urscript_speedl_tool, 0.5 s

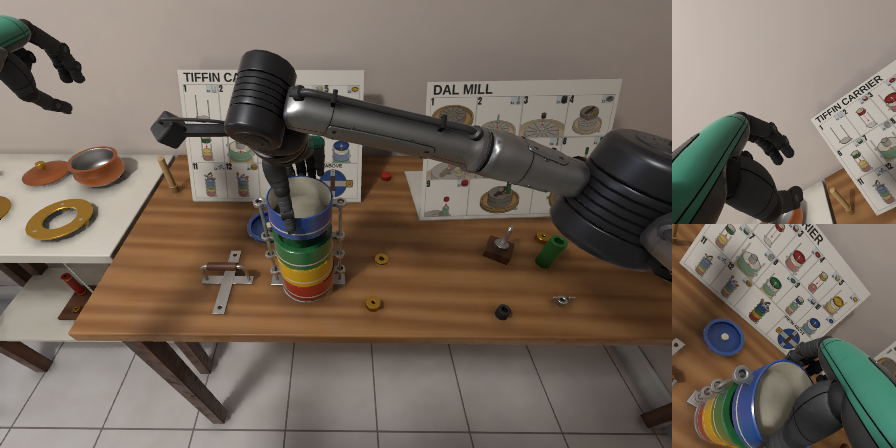R -65 324 368, 9 100 -2, -2 2 100, 95, tips 15 -13 123, 20 96 126, 4 98 125, -12 96 122, -28 92 108. L -376 190 443, 1 85 52, 0 52 -85, 32, tips 15 -23 124, 24 -70 125, 6 -70 125, -10 -40 66, -21 -39 60. Base. Head 0 42. Camera 541, 0 72 70, 100 0 0

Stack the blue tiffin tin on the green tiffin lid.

speedl(in_tool([0.002, 0.000, 0.024, 0.00, 0.00, 0.00]), a=5) # right
rq_move(44) # right
set_thumb([0.000, 0.000, 0.000]) # right
set_index([0.000, 0.000, 0.000]) # right
set_middle([0.000, 0.000, 0.000]) # right
set_ring([0.000, 0.000, 0.000]) # right
set_little([0.000, 0.000, 0.000]) # right
speedl(in_tool([0.000, 0.000, 0.000, 0.00, 0.00, 0.00]), a=5) # left
rq_move(170) # left
set_thumb([0.000, 0.000, 0.000]) # left
set_index([0.000, 0.000, 0.000]) # left
set_middle([0.000, 0.000, 0.000]) # left
set_ring([0.000, 0.000, 0.000]) # left
set_little([0.000, 0.000, 0.000]) # left
set_base([0.000, 0.000, 0.000])
set_head([0.00, 0.00])
